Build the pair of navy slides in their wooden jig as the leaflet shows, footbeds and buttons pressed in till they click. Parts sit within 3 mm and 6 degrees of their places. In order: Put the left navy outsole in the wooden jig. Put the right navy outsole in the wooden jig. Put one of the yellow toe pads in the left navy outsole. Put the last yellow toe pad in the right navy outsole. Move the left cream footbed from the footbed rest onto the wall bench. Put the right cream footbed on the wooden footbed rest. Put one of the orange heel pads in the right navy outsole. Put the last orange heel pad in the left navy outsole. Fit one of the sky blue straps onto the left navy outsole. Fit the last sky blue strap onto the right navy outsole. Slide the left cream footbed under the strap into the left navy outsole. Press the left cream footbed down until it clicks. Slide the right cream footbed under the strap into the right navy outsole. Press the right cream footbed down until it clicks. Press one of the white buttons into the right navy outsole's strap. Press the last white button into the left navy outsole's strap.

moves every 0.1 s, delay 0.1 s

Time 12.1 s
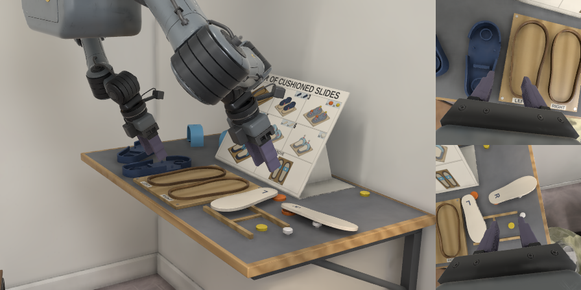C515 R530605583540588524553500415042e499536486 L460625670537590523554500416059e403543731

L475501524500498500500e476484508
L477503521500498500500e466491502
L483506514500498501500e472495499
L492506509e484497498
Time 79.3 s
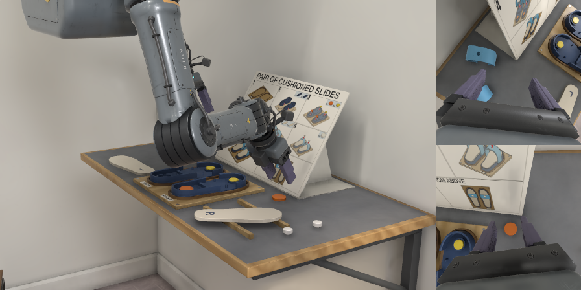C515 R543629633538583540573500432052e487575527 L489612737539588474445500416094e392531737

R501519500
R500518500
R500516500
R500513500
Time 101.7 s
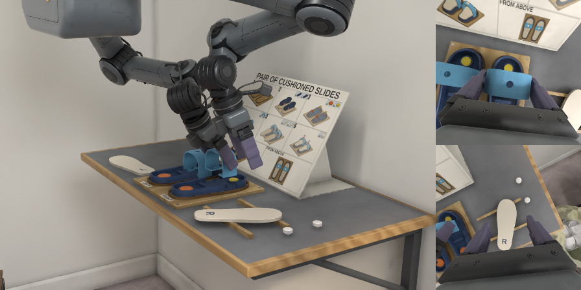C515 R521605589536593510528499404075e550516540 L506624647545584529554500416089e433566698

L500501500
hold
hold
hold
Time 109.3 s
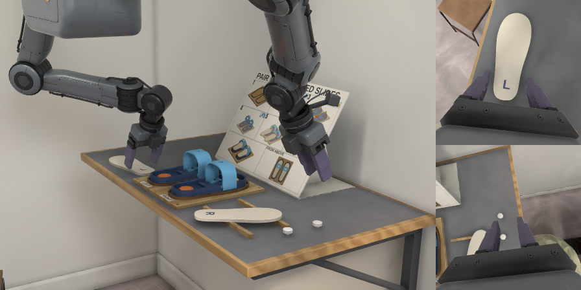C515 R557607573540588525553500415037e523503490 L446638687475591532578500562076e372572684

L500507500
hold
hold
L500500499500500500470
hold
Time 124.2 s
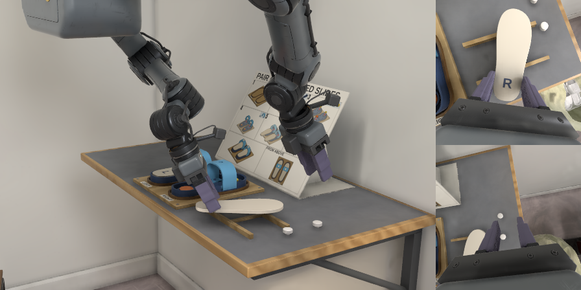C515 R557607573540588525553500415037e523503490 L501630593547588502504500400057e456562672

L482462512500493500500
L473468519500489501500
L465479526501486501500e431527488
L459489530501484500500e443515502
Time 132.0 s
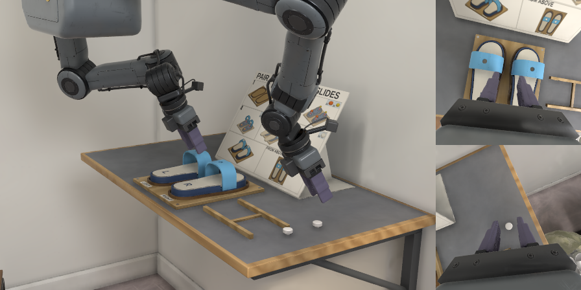C515 R561625585547587516531500405037e539514511 L488615656540588524553500415047e404576690

R501508502 L479491545501500499540
R501504502 L479492547501499500500
R500502500 L478493546
L478493545
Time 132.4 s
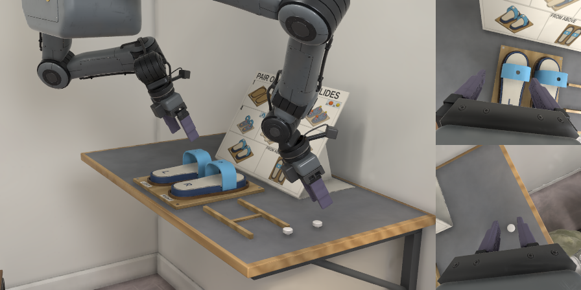C515 R562628586547587515529500404037e541517515 L478611676540588525553500415094e387570700

L479492547
L479492547
L477493546
L478493545
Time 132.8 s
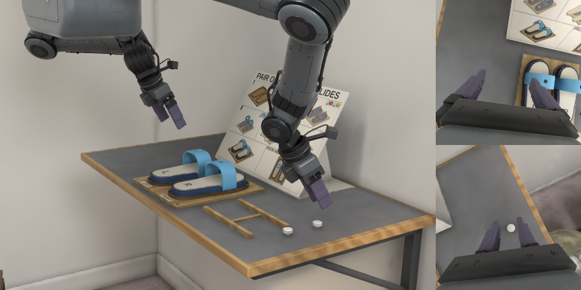C515 R562628586547587515529500404037e541517515 L469608697540588525553500415094e374552717

L480492543
L482493539
L486495530
L491497520
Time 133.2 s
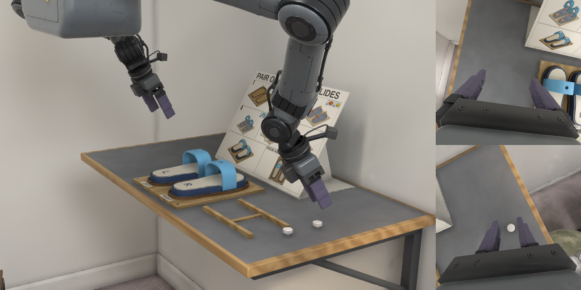C515 R561628586547587515529500404037e541517515 L460605715540588525553500415094e363526729

L496499510
hold
hold
hold
R500509500
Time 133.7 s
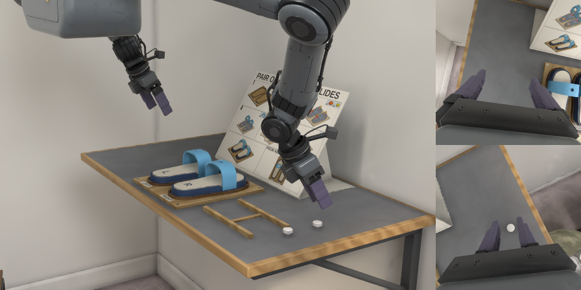C515 R562628586547587514529500404037e541517515 L458604719540588525553500415094e362518731

R500517500500500499500
R499519501
R500518501
R500516500
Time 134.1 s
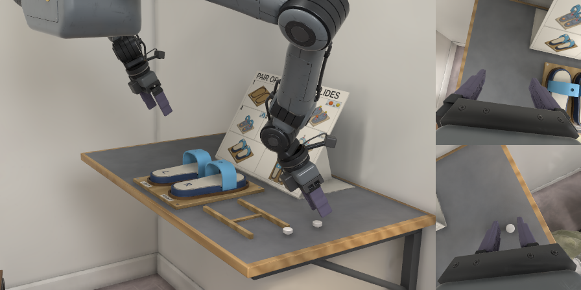C515 R561634586548587514529500404037e541520518 L458604719540588525553500415094e362518731

R500512500
R500507500
hold
hold
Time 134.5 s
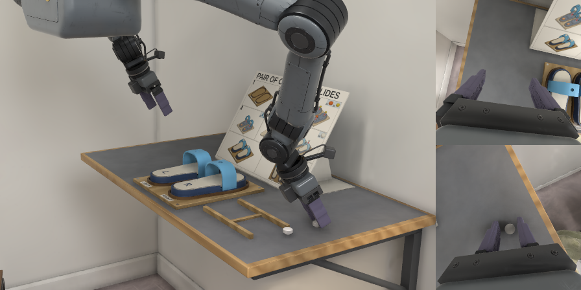C515 R561639587548587514529500404037e541523520 L458604719540588525553500415094e362518731

R500500500500500500462
hold
hold
hold
hold
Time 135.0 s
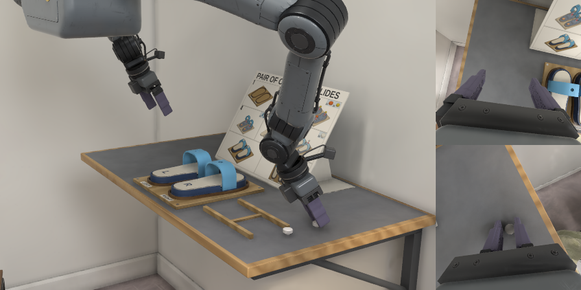C515 R561639587548587514529500404021e541523520 L458604719540588525553500415094e362518731

hold
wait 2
R500489500
R498478502e501487493
R492471509500497501500
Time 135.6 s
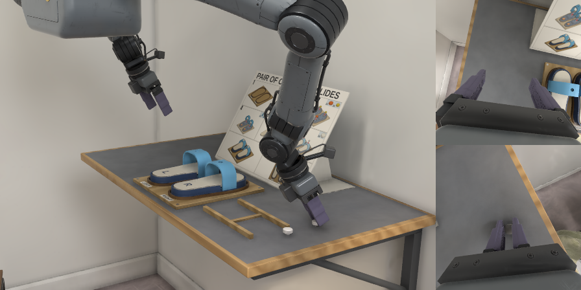C515 R561637587548587515529500404019e541522519 L458604719540588525553500415094e362518731

R484469518499493501500 L500500500
R477473525499491501500
R472479531499489502500
R469484535499487502500
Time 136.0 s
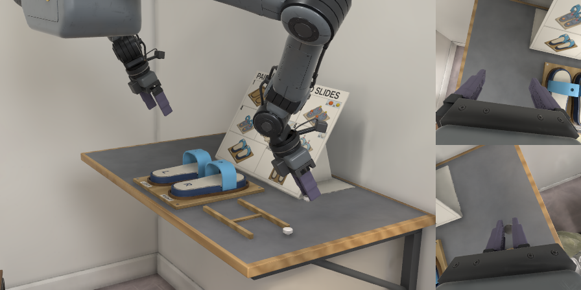C515 R555624594546587518538500407019e542517519 L458604719540588525553500415094e362518731

R467488537499487501500e512503530
R466491537499487501500
R466491537500486501500
R465491538500486501500
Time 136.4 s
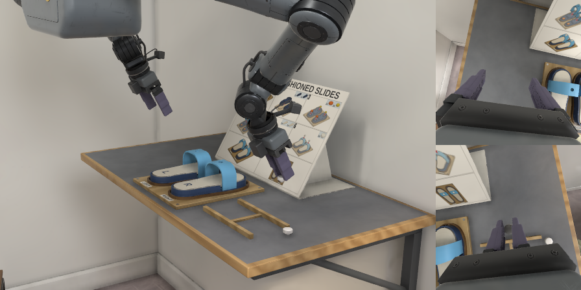C515 R541619610539588525555499417019e547519531 L458604719540588525553500415094e362518731

R465491538500486501500
R465491538501486500500
R466491537501486500500e502505540
R467493536501486500500e500503541
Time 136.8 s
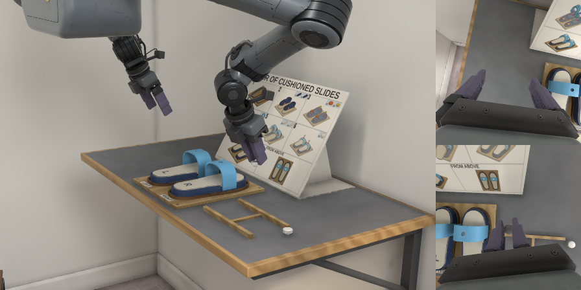C515 R525614626532588534572500431019e549523546 L458604719540588525553500415094e362518731

R468495535501487499500
R469498533501488499500
R472502530502489499500
R481506521501492499500
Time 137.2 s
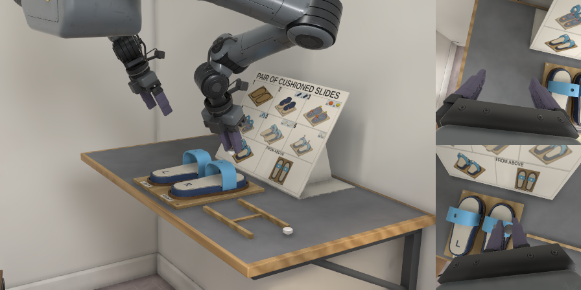C515 R511612642526588541585500447019e548525564 L458604719540588525553500415094e362518731

R491508510501496500500
R496506504
R499504501
R500502500
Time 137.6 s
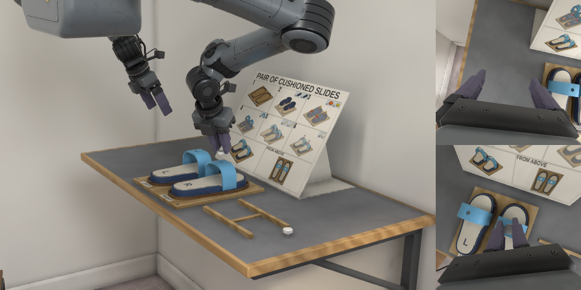C515 R505615648523587544588500453019e546528569 L458604719540588525553500415094e362518731

R500501500
hold
hold
R500505500
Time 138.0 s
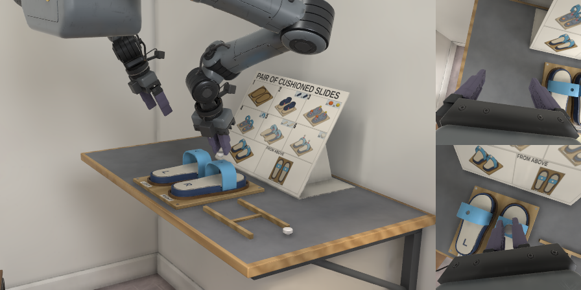C515 R505616648523587544588500453019e546528569 L458604719540588525553500415094e362518731

R500509499500499499500
R500510499
R500509500500500500500
R500505500
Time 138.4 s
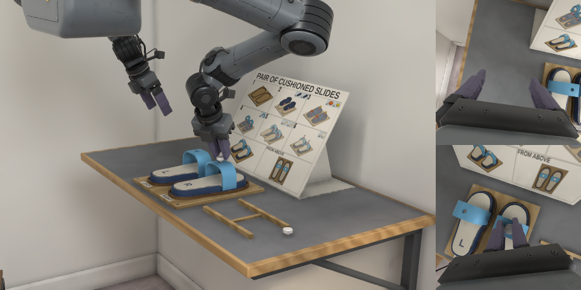C515 R505619648523587544589499454019e545529569 L458604719540588525553500415094e362518731

hold
hold
hold
R500503500
R500505500
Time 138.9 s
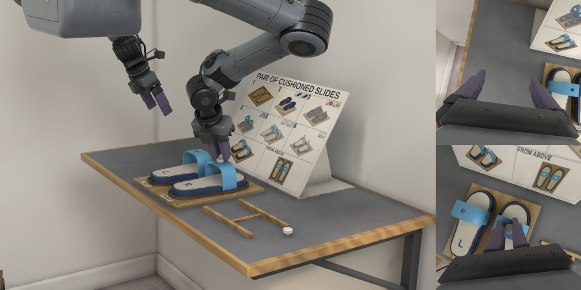C515 R505620648523587544589500454019e545529569 L458604719540588525553500415094e362518731

R500507500
R500510500
R500512499
R500513500
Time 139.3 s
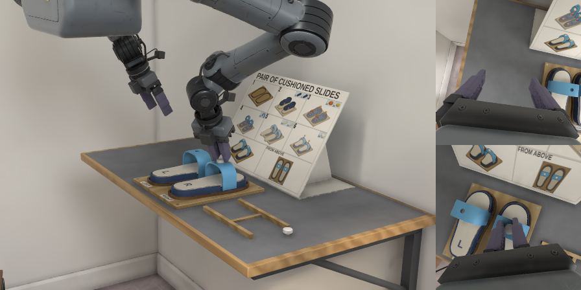C515 R505621648523586545589500454019e545529569 L459604719540588525553500415094e362518731

hold
hold
R500510499
R500506499
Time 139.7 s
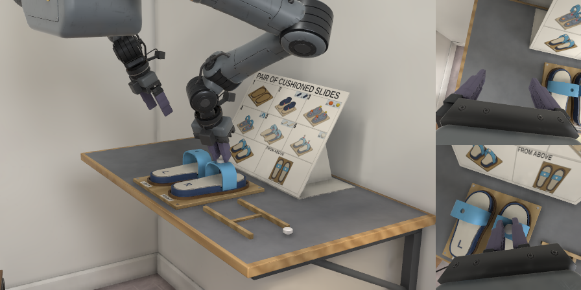C515 R505621648523586545589500454019e545529569 L459605719540588525553500415094e362518731

R500503500
R500500500
R500499500
hold
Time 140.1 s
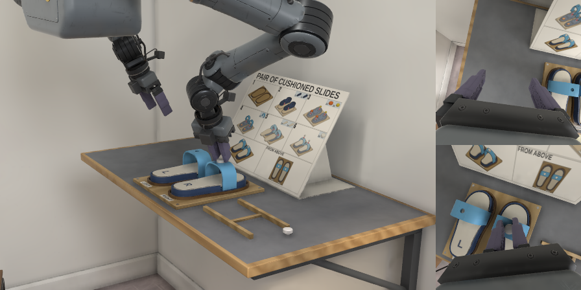C515 R505621648523587544589500454019e545530569 L458604719540588525553500415094e362518731

hold
hold
R500500500500500500517
hold
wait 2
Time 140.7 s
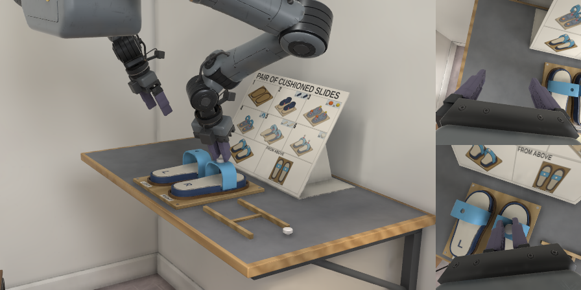C515 R505620648523587544589500454022e545530569 L458604719540588525553500415094e362518731

hold
hold
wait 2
R501489498
R504479493500501500500
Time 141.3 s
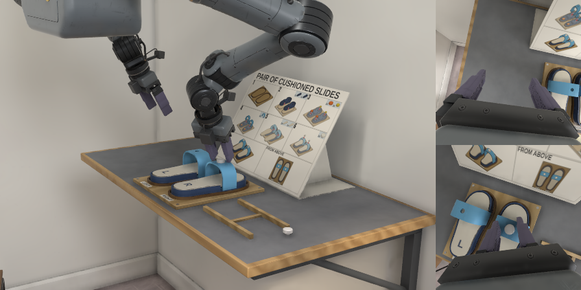C515 R505620648523587544589500454036e545530569 L458604719540588525553500415094e362518731

R512479480500502500500e508485481
R518485466499504501500
R523494457499505501500
R524502455499505500500
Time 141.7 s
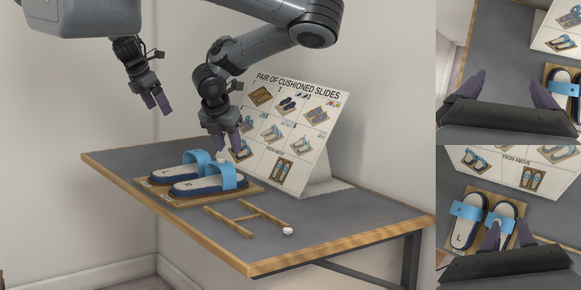C515 R511612637524587543587500450036e549524560 L458604719540588525553500415094e362518731

R524506454499505500500
R525507454499505501500
R525508453500505501500
R525508453500505500500e479493437
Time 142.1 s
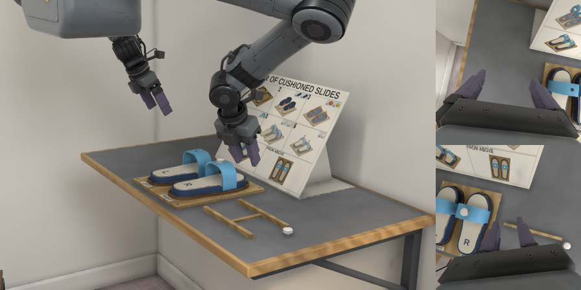C515 R522614617527588539582500443036e548518535 L458604719540588525553500415094e362518731

R525509453500505500500e476492442
R525509454500505500500e472493447
R525509455499505500500e473492454
R523511456499505500500
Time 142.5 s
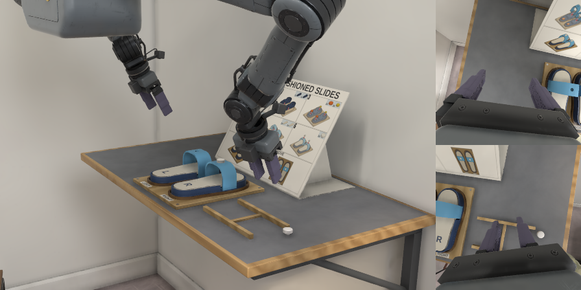C515 R533618596530588537578500437036e538515509 L458604719540588525553500415094e362518731

R521514461500504500500
R518517466500504500500
R513515477
R507513487500501500500
